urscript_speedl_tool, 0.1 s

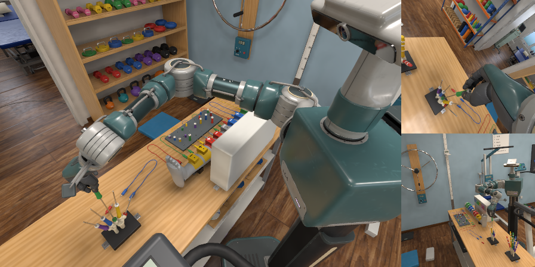R -315 503 313, 1 100 4, -98 0 20, 5, tips 15 35 124, 21 53 125, 4 57 126, -13 51 121, -27 52 109. Base. Camera 1577, 0 68 73, 100 1 0

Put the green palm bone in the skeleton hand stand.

speedl(in_tool([0.000, 0.000, 0.020, 0.00, 0.00, 0.00]), a=5)
rq_move(255)
set_thumb([0.000, 0.000, 0.000])
set_index([0.000, 0.000, 0.000])
set_middle([0.000, 0.000, 0.000])
set_ring([0.000, 0.000, 0.000])
set_little([0.000, 0.000, 0.000])
set_base([0.000, 0.000, 0.00])
